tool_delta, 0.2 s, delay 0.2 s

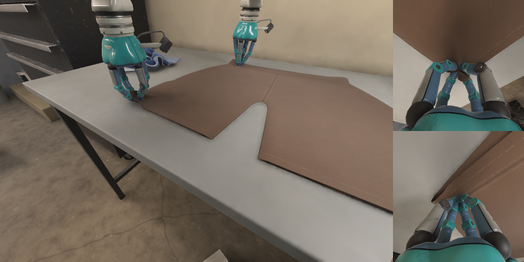R 170 157 613, -2 100 5, -54 3 -84, 0, tips 0 -4 125, 6 0 125, 0 5 127, -6 0 128. L -150 164 336, 0 100 0, 83 0 -56, 5, tips 0 11 123, 12 0 122, 0 -7 123, -10 0 123. Base. Head -29 40. Camera 978, 0 64 77, 100 0 0

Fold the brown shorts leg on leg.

R495499479500500500554t500471499i530500498m500529497r472500497 L499499504500500500495t500476483i470500476m500533470r535500471 B500500500 E501500
